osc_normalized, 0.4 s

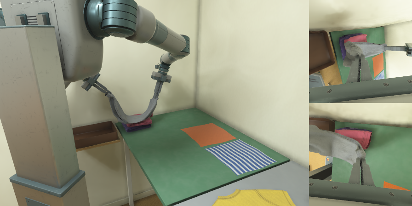R 711 -109 985, -18 26 -95, 67 -68 -31, 4. L 532 145 1043, 50 -52 -69, 48 -50 72, 4. Base. Camera -560 -599 1414, 88 35 -33, 36 -93 -3

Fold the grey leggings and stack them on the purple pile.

[0.026, 0.014, -0.092, 0.000, 0.000, 0.000, 1.00, -0.072, 0.118, -0.156, -0.044, -0.037, 0.007, 1.00, 0.000, 0.000, 0.000]
